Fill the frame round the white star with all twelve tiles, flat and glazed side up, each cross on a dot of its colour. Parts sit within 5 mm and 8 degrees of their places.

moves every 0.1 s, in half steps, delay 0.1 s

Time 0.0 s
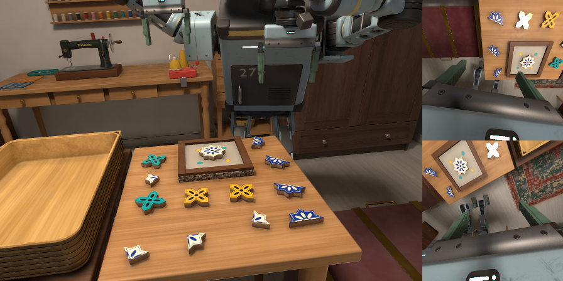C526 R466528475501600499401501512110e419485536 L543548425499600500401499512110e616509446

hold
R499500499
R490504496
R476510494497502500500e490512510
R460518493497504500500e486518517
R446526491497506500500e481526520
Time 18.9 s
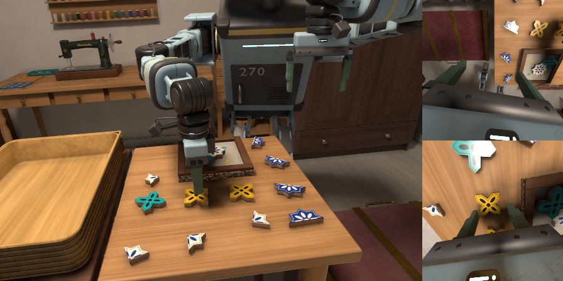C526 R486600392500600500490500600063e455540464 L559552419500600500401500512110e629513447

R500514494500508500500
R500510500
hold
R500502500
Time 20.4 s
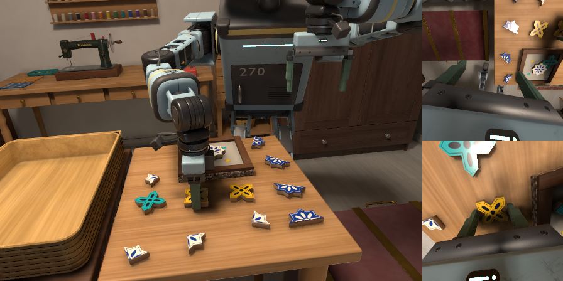C526 R485609391500600500498500600063e459544463 L559552419500600500401500512110e629513447

hold
hold
R500500500
R500498500
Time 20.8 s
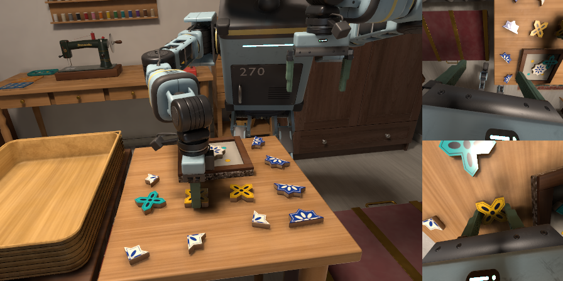C526 R485609391500600500498500600051e459544463 L559552419500600500401500512110e629513447

R500486500
R501470501500502500500
R505450510500508500500
R511440521500514500500
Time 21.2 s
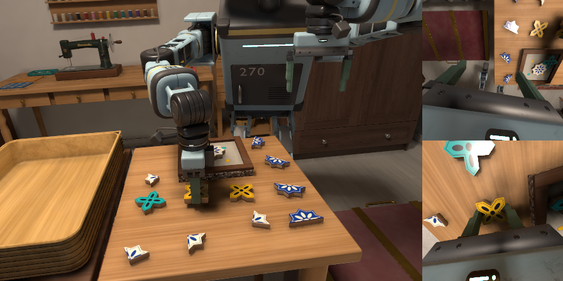C526 R485604391500600500500500600050e459543463 L559552419500600500401500512110e629513447

R524442547500522500500e458464513
R539456572500528500500
R546476589500532500500
R548490592500536500500
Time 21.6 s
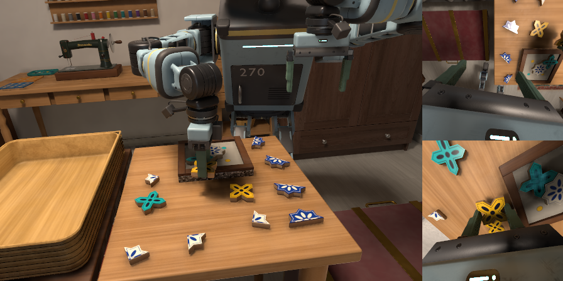C526 R492593403500600499517501599050e450536466 L559552419500600500401500512110e629513447

R548500589501538499500
R547502585501538499500
R539504572500538500500
R532506560500536500500
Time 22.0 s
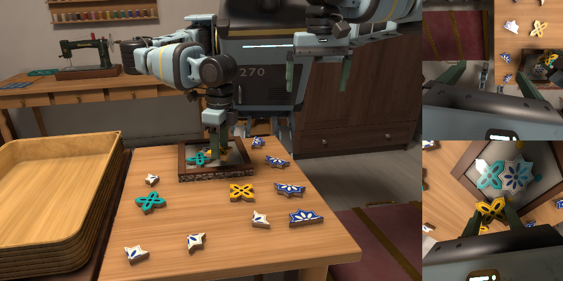C526 R502593421500600499543501590050e443536470 L559552419500600500401500512110e629513447

R523510543501532499500
R515512528501526499500
R508514512500514500500
R503514503
